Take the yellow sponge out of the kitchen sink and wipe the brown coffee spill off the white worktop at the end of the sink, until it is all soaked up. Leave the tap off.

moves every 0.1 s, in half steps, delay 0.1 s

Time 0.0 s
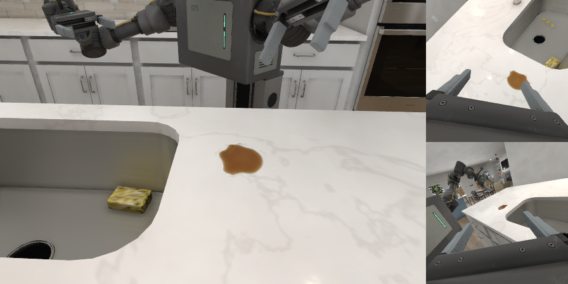C531 R419531452573507432432509427110e374559554 L527527358458573447459537583110e616481403

hold
L492508500503504505500
L480522498507512510500
L468536497510520515500
L456548495513524519500
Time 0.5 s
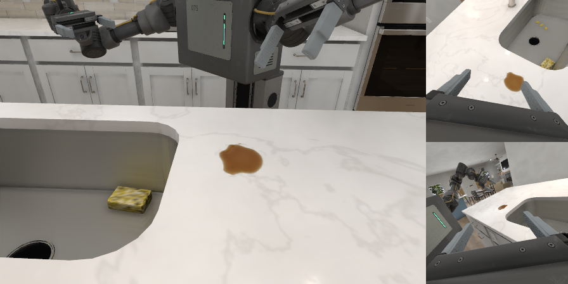C531 R419531452573507432432509427110e374559554 L523531358449572453464531588110e618491398

L442556500515528519500
L429560506517530520500
L420562510518530518500e459616434
L415566513517528513500e429634423
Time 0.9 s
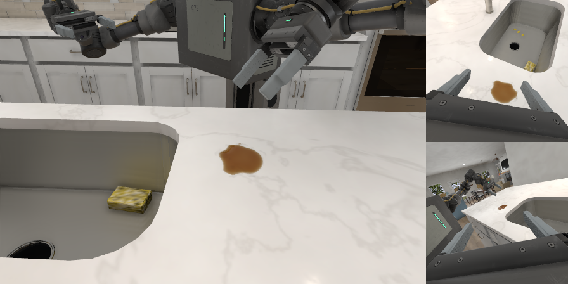C531 R419531452573507432432509427110e374559554 L508543359431568475480515597110e613515384

L410568515515524506500e408628423
L409566519515522500491e403598438
L407560525512520495500e401560448
L411562528511516491481e402536457
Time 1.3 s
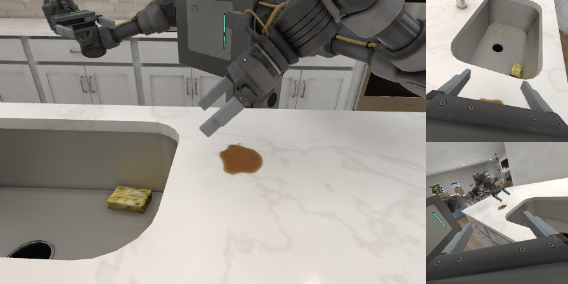C531 R419531451573507432432509427110e374559554 L489557363428569495497504600101e593537370

L410562530510514488500e399516460
L412560530509512484491e394506465
L416562532506510481500e388494469
L416562536504510478491e388484476
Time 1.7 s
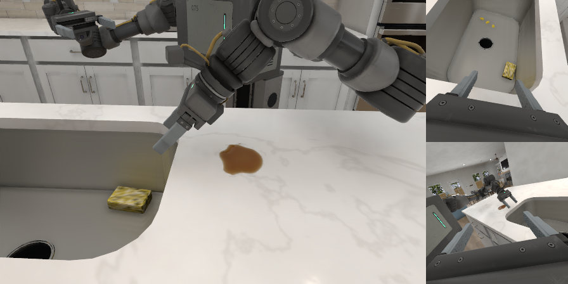C531 R419531451573507432432509427110e374559554 L470571369436577506507498600082e570539362

L422566540505508474500e382478482
L424568540504508472500e378470489
L429574542504508472500e384466497
L439580545504506472500e382470505
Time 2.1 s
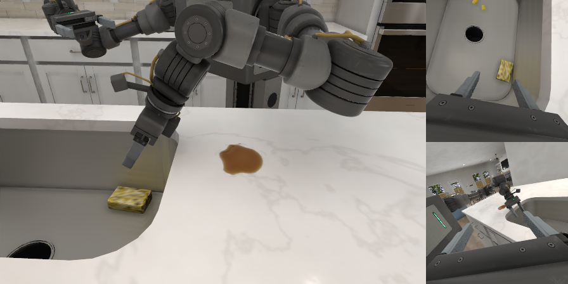C531 R419531452573507432432509427110e374560554 L454585378453587513512492599073e545533359

L452584542504506472500e392486514
L467584540505506476500e409512517
L485580537505506483500e439532515
L500568529505506489500e470534510
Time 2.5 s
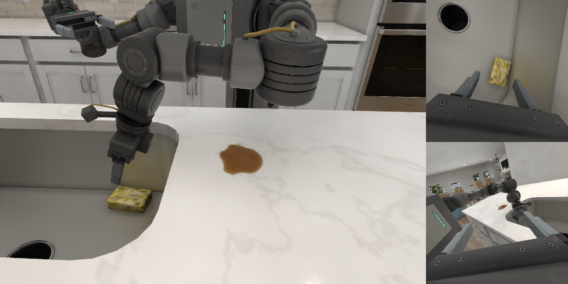C531 R418531452573507432432509427110e374559554 L446603386470594518515486598073e526534363

L504540516
L504518507
L501502502500500500500
hold
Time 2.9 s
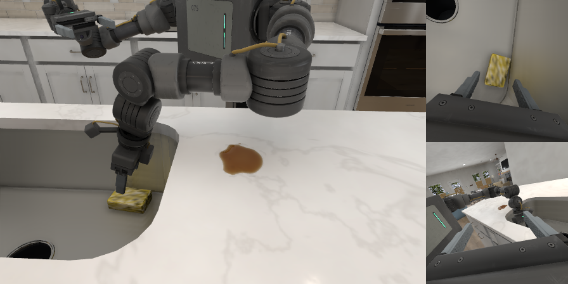C531 R419531452573507432432509427110e374559554 L446608388472594520516485597073e525537363

hold
L499514504500502500500
L496538513
L494558519500504500500
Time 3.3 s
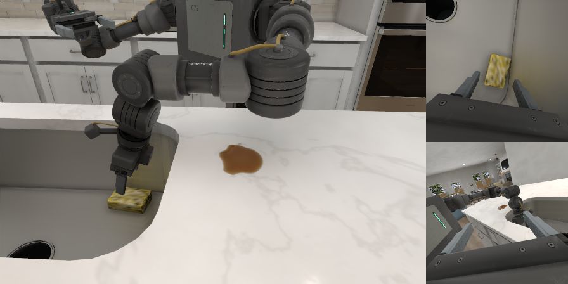C531 R419531452573507432432509427110e374559554 L446612390472594520517484597073e524539364

L494566519
L496560513
L500552506
L501542502
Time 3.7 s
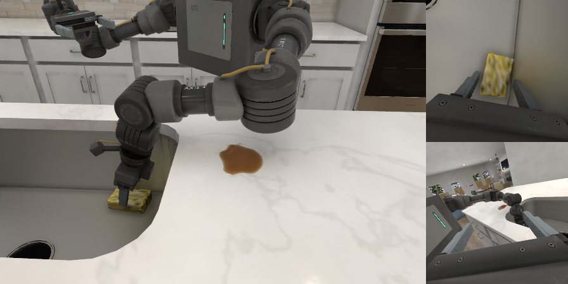C531 R419531452573507432432509427110e374559554 L445625393473594520519484597073e522547366

L500532500
L498520493496500501500
L496510484489500503500
L496504478484500504500
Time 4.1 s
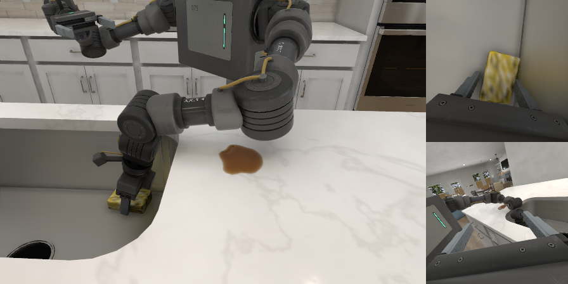C531 R419531452573507432432509427110e374559554 L445630391472594517519488597073e522549366

L497504474484500504500
L497502480489500503500
L499500489
L499500498498500499500
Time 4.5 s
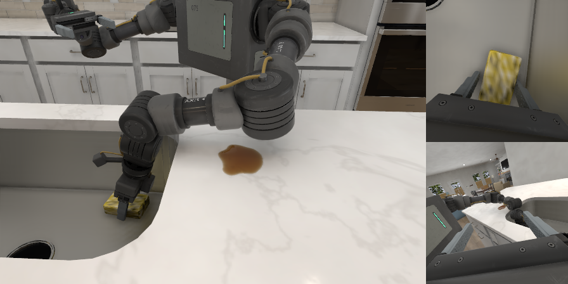C531 R419531452573507432432509427110e374559554 L444630387470595509519496598073e522549366

L500500500498500499479
hold
hold
hold
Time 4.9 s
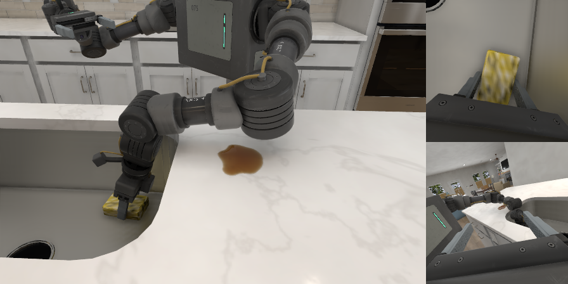C531 R419531452573507432432509427110e374559554 L444630387470595509519497598054e522549366

hold
hold
R500498500
R500492500e500492500 L500492500e500490500
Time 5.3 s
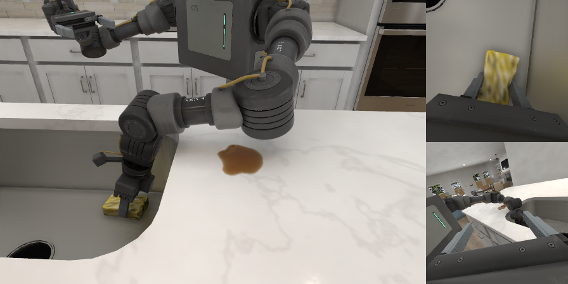C531 R419531452573507432432509427110e374559554 L444630387470595509519497598053e522549366

R500480500e500480500 L500480500e500478500
R502466501e500466500 L500466500e500464500
R501456502e500458500 L500456500e500458500
R502446501e499450498 L500444500e501450498
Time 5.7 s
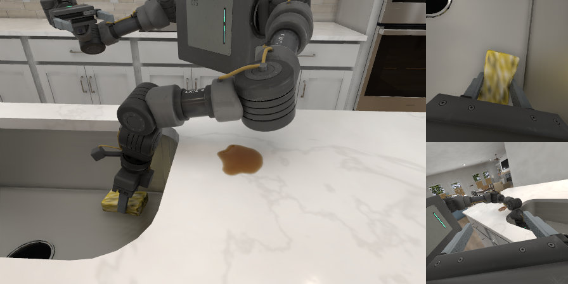C531 R419524452573507432432509427110e374553554 L444623387470595509519497598053e522542366

R500448500e499452498 L500448500e501452498
R500452500e498454499 L500452500e500454500
R500458500e500458500 L500458500e500458500
R500458500e500458500 L500458500e500458500
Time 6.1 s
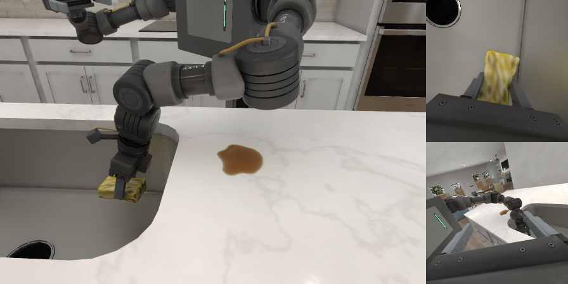C531 R419514452573507432432509427110e374543553 L444613387470595509519497598053e522532366

R500458500e500460500 L500458500e500458500
R500458500e500458500 L500458500e500458500
R500460500e500460500 L500460500e500460500
R502462501e500462500 L500462500e500462500
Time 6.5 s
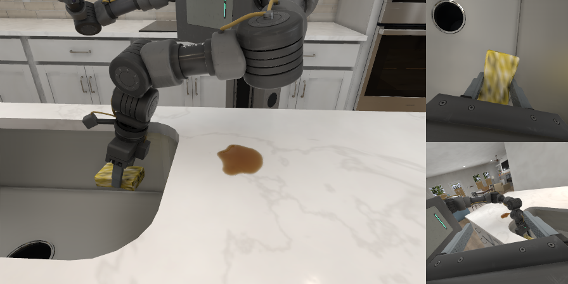C531 R419505452573507432432509427110e374534553 L444604387470595509519497598053e522523366

R502462501e500462500 L500462500e500462500
R500462500e499460502 L500462500e500460500
R500462500e500462500 L500462500e500462500
R500466500e502464501 L500466500e500464500
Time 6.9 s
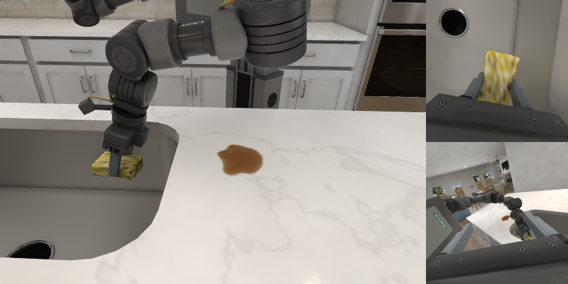C531 R419497452573507432432509427110e373526553 L444596387470595509519497598053e522515366

R500474500e503468503 L500474500e499468502
R500488500 L502488501
hold
hold
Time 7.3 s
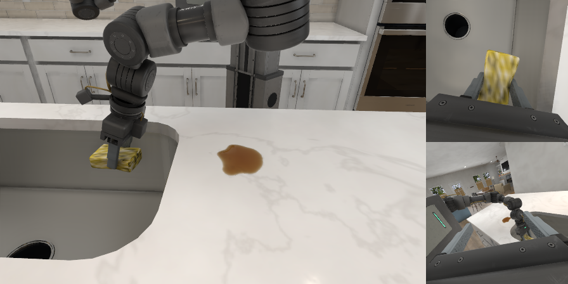C531 R419494452573507432432509427110e374522554 L444593387470595509519497598053e522511366

hold
hold
L504468499500492500497
L514436496500480500500
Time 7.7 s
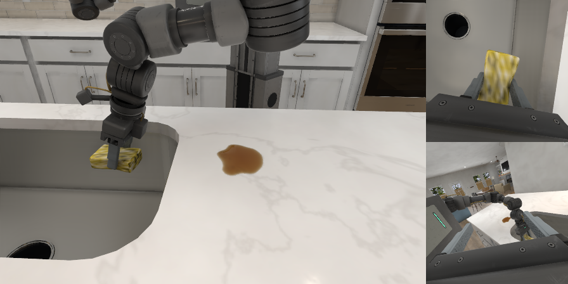C531 R419494451573507432432509427110e374522554 L444591387470595508517497598053e522510366

L526420489500470500500
R501498502 L542426485500466500500
L552434480500462500500e545454482
L561444478500460500500e549448483
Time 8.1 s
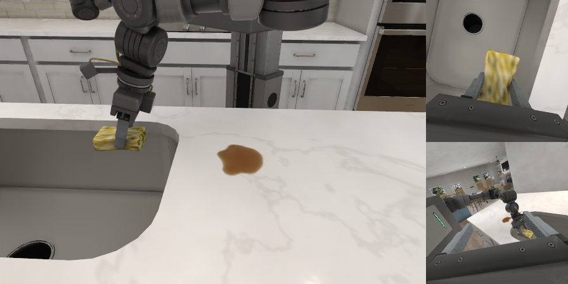C531 R419493452573507432432509427110e374522554 L452575384469595500493497600052e530501362

L565456477500460500500e548446487
L567464476500462500500e551450490
R500500500 L569470477500462500500e553452491
L573478478500462500500e552456494
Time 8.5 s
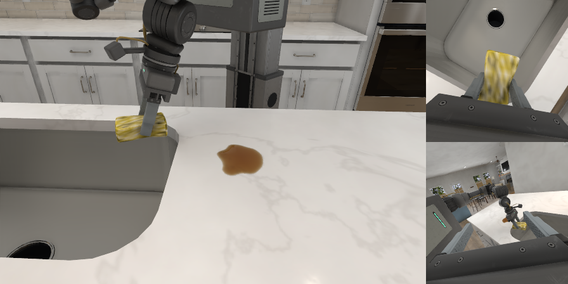C531 R419494452573507432432509427110e374522554 L466567379469595491465498593052e541490360

L580486478500460500500e555460497
L580488478500460500500e556462500
L581498480498462499500e554476501
L578504483498464499500e545484503
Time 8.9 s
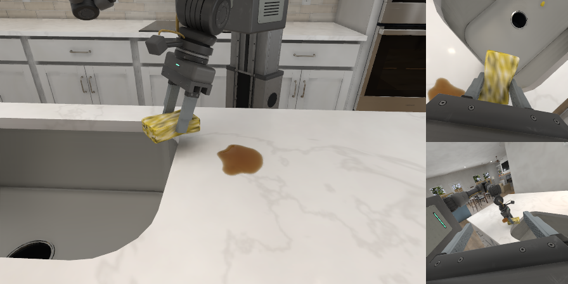C531 R419494452573507432432509427110e374522554 L483565374473594482439498579052e553483359

L569510487499470498500e537490502
L553512489499476498500e529494502
L531510494500486500500e520502502
Le510502501
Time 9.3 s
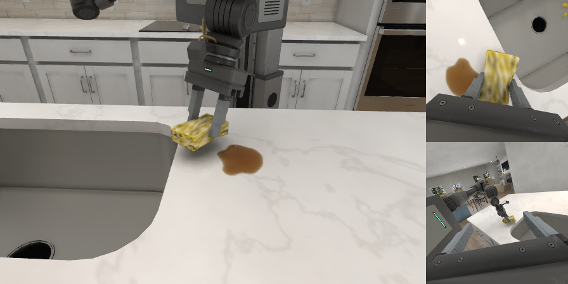C531 R419494452573507432432509427110e374522554 L495567372477594477426499567052e560482360

hold
hold
L504516495
L508530488
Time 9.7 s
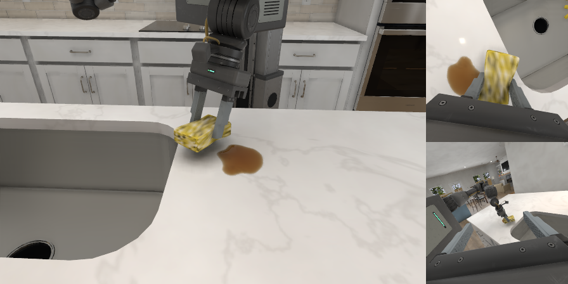C531 R418494452573507432432509427110e374522554 L495568372477594477426498567052e561483360

L508536486
L508530486
L518518482
L529506473
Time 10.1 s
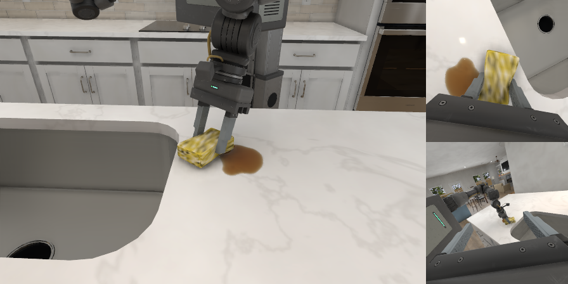C531 R418494452573507432432509427110e374522554 L497574368477594477426498567052e565487360

L550500456
L568502439
L577502431
L578502433
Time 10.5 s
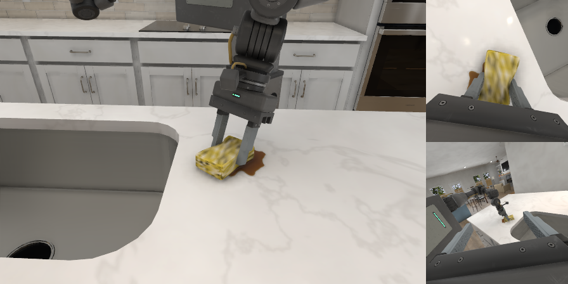C531 R419494452573507432432509427110e374522554 L510574357477594477426498567052e583489365

L567500457
L551500484
L523500515
L497502539
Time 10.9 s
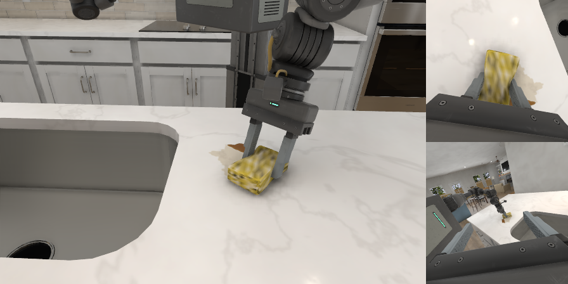C531 R419494452573507432432509427110e374522554 L521574353477594477426498567052e595490370

L463502556e453490476
L437500567
L421500569
L426502568501500498500
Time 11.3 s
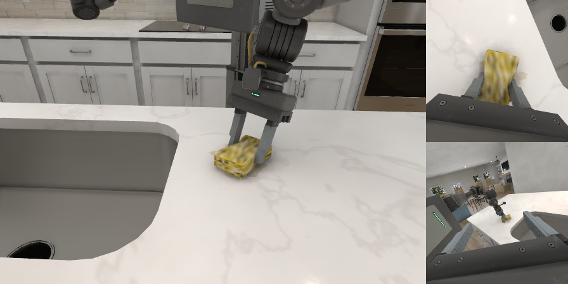C531 R419494452573507432432509427110e374522554 L510574366477594476426499567052e581488364

L448500562
L479500550
L513500527
L541500502
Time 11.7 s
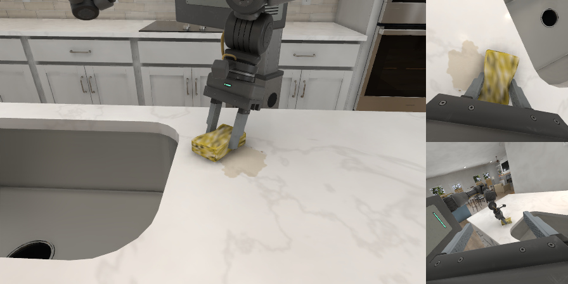C531 R418494452573507432432509427110e374522554 L504574376477595477426499567052e567488361

L563502469
L571502444
L574500434
L569500437
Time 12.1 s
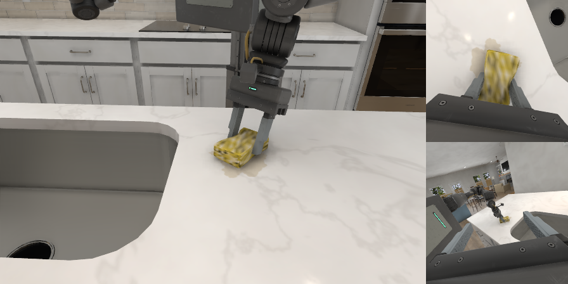C531 R419493452573507432432509427110e374522554 L518574366477595477426499567052e590490368

L565502442
L565500442
L560500445
L555502449
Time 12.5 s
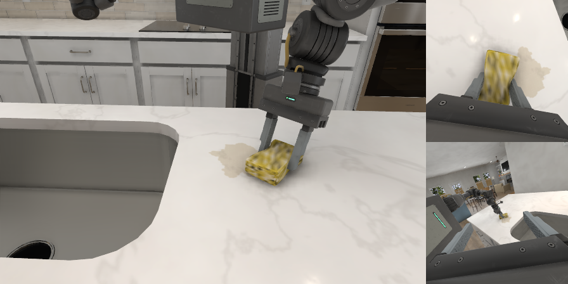C531 R418494452573507432432509427110e374522554 L531574354477595477426499567052e605491377

L543500460
L532498470
L518498482
hold
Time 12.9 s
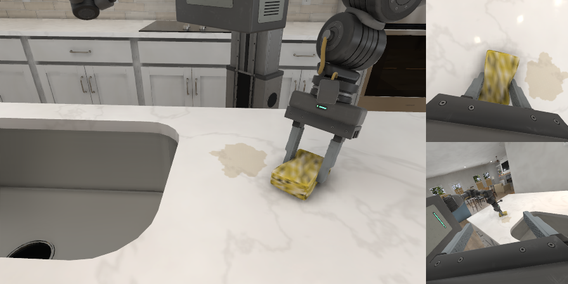C531 R419494452573507432432509427110e374522554 L539574348477595477426498567052e610491381

hold
hold
L500500500500500500528
hold
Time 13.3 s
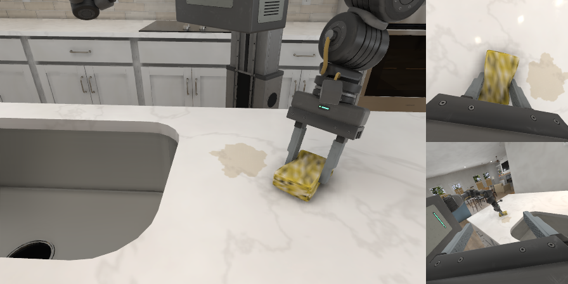C531 R419494452573507432432509427110e374522554 L539574348477595477426499567058e610491381

hold
hold
hold
hold
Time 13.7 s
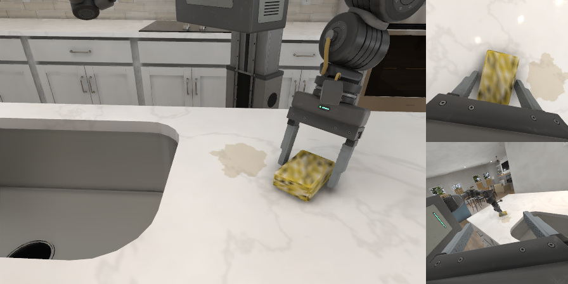C531 R419494452573507432432509427110e374522554 L539574348477595477426499567080e610491381

L500486500500500500530
L500460500
L500434500495500503500
L499414502489500509500
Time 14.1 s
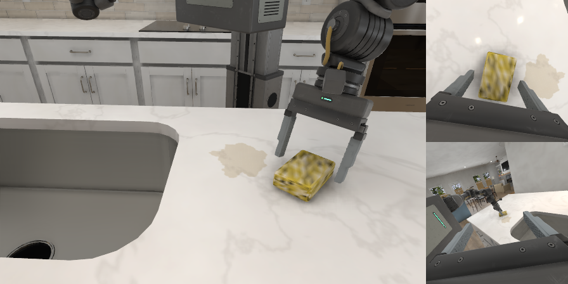C531 R419494452573507432432509427110e374522554 L539566347476594476426499567110e612490382

L501408502486500513500e533508530
L501416502485500514500e529512529
L500440500488500511500e520510523
L501472498
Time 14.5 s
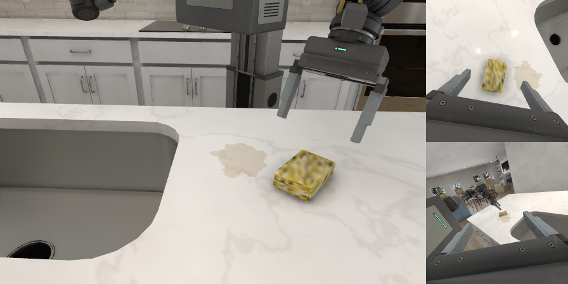C531 R419493452573507432432509427110e374522554 L539549348468589466426499567110e618492388

hold
hold
hold
hold
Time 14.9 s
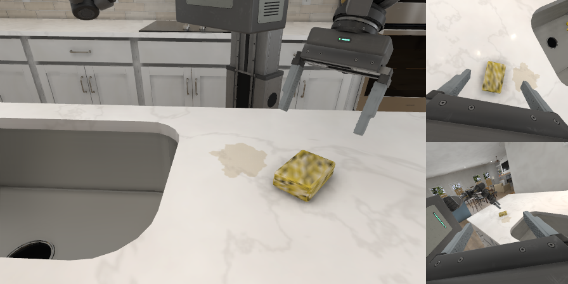C531 R419494452573507432432509427110e374522554 L539549348468588466426499568110e618492388

hold
hold
hold
hold
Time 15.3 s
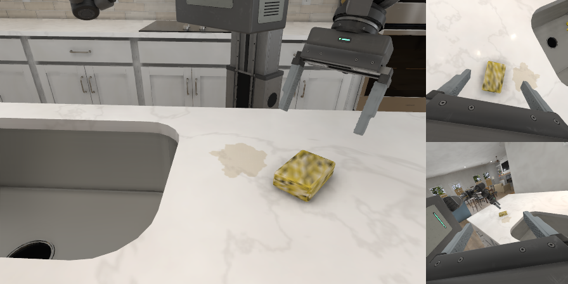C531 R419494452573507432432509427110e374522554 L539549348468588466426499568110e618492388

hold
hold
hold
hold
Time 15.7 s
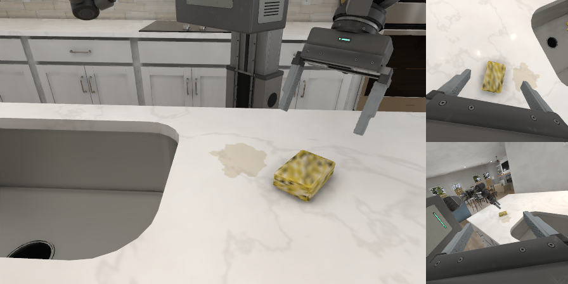C531 R419494452573507432432509427110e374522554 L539549348468588466426499568110e618492388

hold
hold
hold
hold
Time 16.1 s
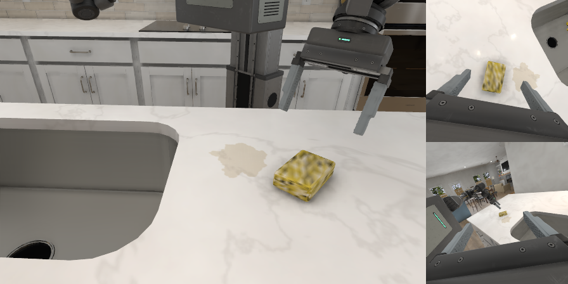C531 R419494452573507432432509427110e374522554 L539549348468588466426499568110e618492388

done
